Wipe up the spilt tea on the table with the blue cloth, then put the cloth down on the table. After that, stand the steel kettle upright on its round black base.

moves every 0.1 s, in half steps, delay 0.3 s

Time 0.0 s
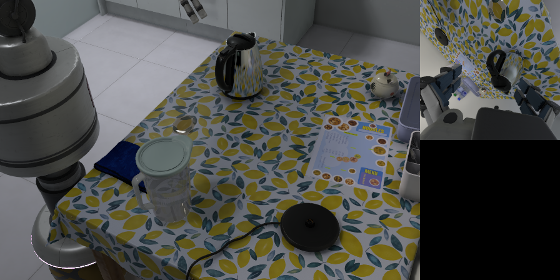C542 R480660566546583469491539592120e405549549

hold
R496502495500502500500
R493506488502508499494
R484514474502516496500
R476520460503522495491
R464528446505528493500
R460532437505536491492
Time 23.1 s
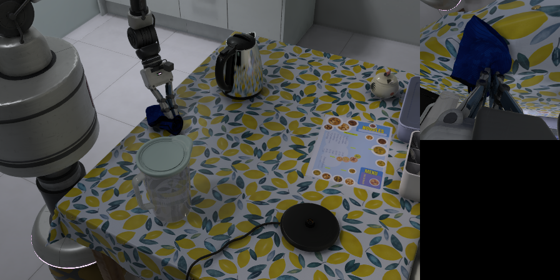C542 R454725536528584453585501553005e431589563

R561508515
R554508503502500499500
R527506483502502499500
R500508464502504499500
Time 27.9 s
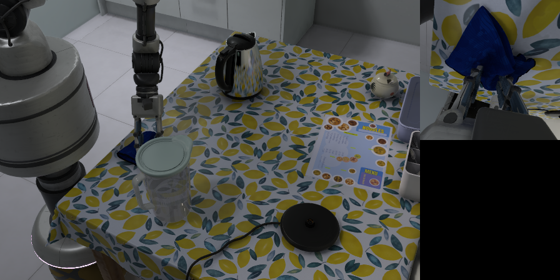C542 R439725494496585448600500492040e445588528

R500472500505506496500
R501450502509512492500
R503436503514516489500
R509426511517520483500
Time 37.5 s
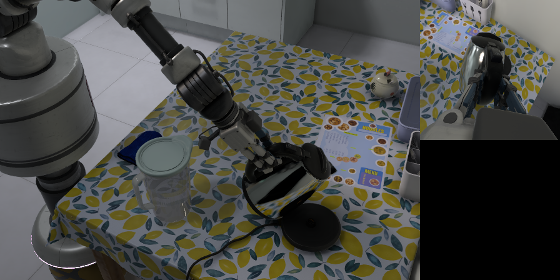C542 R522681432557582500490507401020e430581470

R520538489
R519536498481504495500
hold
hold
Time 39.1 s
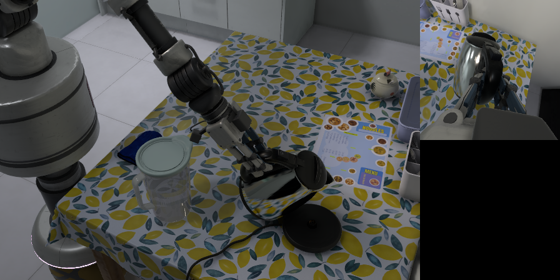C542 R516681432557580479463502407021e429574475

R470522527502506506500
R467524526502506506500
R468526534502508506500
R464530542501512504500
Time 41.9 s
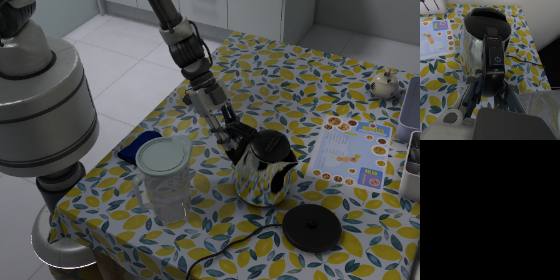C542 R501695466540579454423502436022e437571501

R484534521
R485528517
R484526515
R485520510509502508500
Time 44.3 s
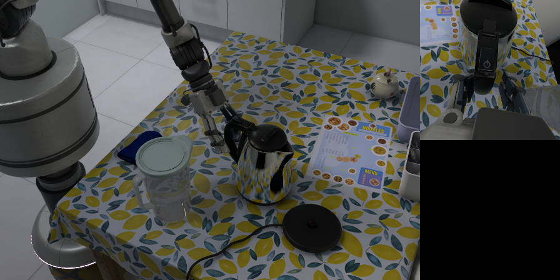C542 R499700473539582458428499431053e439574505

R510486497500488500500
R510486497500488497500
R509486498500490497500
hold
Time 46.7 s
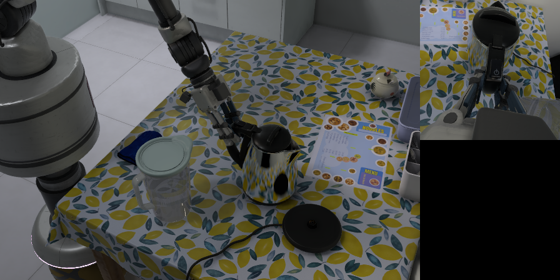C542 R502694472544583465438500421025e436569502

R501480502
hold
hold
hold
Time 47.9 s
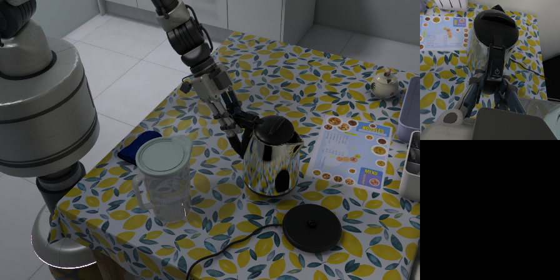C542 R504685470545582464438499422025e432564502

R558488422491506495500
R558494422492506496500
R556500426492506496500
R551504436492504496500
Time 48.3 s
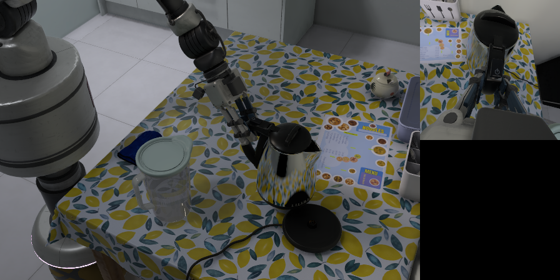C542 R513682457544580460435497424025e433567497

R540514447492504496500
R530518463
R518516478
R510508490
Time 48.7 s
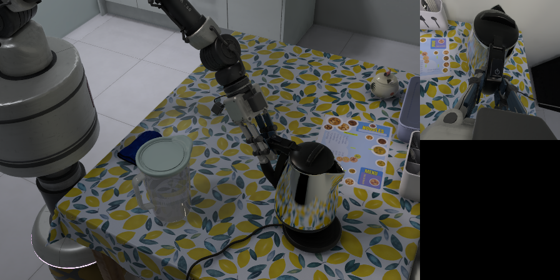C542 R524684442542579455432494427025e438577491

R506502498
hold
hold
hold
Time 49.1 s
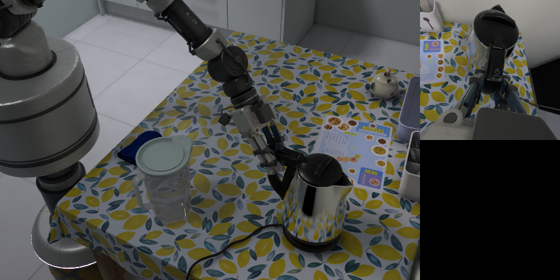C542 R527688438542578454432494427025e440584488

hold
hold
R504492499
R506490498
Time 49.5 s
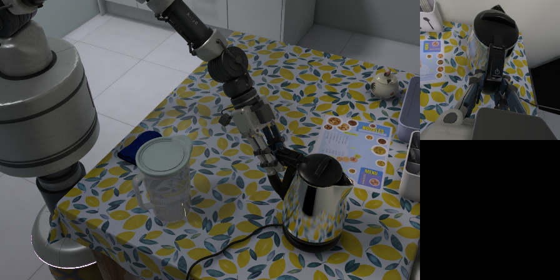C542 R527688438542578454432494427025e441585488

hold
hold
hold
R502502499496500498500
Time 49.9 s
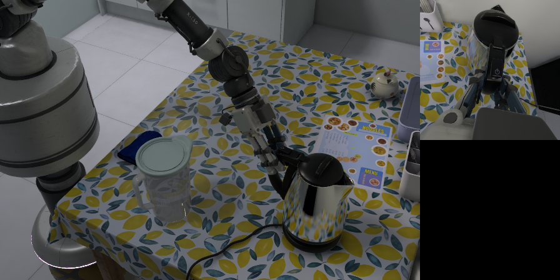C542 R527687438542578454432494427025e440585488

R503510497495500497500
R504516499
R503514500
R501512502
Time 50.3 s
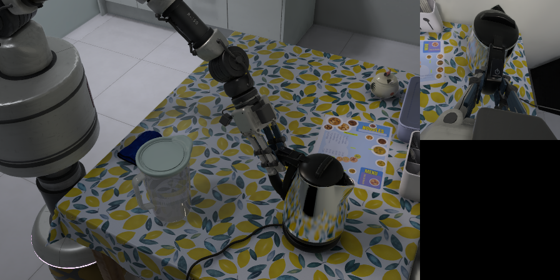C542 R527688438542577453432493427025e441585488

R502508499
R502504499
hold
hold
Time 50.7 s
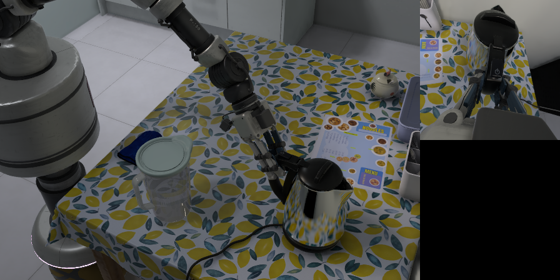C542 R527692438543577452432493427025e442588488

hold
R503504497500502503520
R502500499500500503526
R494494505500500500500
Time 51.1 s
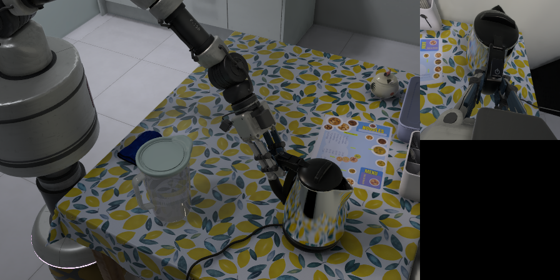C542 R527692438543577452432493427025e442588488

R487480513499500498533
R477464526
R468452536500500500529
R458440544
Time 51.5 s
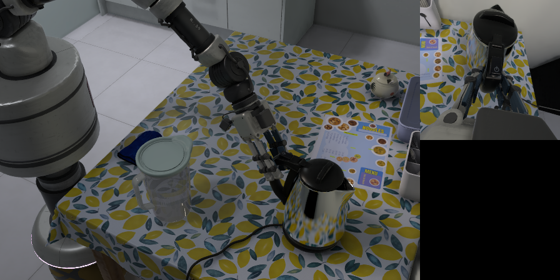C542 R527691438542577452432493427042e442588488

R452438549500500500519
R455438549
R458446544501502502504
R468460531
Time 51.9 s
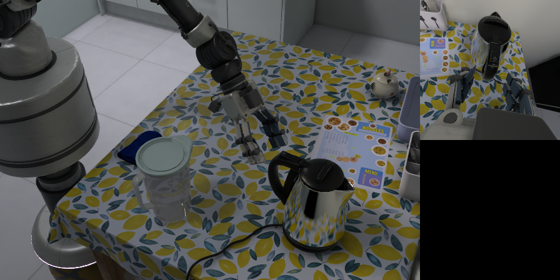C542 R520681446542577452432493427077e437576492

R478476520
R490490510
hold
R500500500
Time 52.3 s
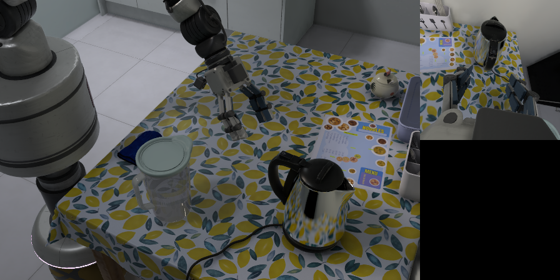C542 R512671454542577452431493428085e430563498

hold
hold
R500500500
R498502501
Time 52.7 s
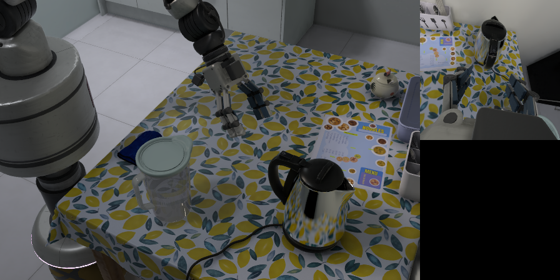C542 R511670455542577452431492428085e429561499

hold
R498502501
hold
hold
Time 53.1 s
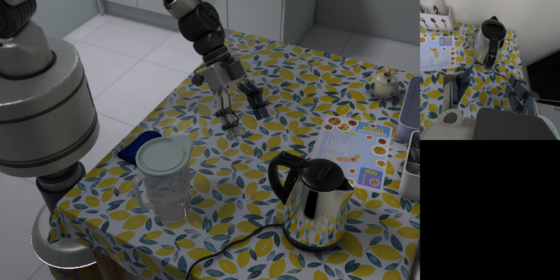C542 R511670455542577452431492428085e429561499

hold
hold
hold
hold
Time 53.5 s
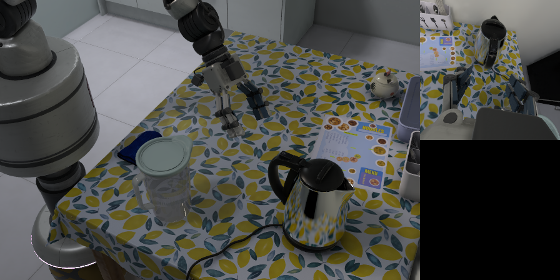C542 R511670455542577452431492428085e429561499

hold
hold
hold
hold
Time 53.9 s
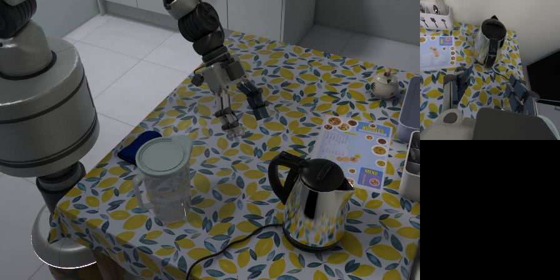C542 R511670455542577452431492428085e429561499

hold
hold
hold
hold
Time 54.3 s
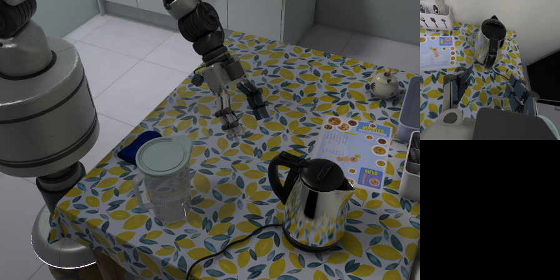C542 R511670455542577452431492428085e429561499

hold
hold
hold
hold
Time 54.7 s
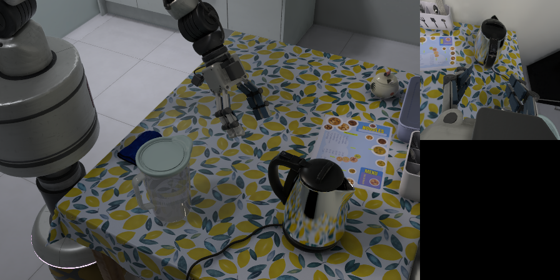C542 R511670455542577452431492428085e429561499

done
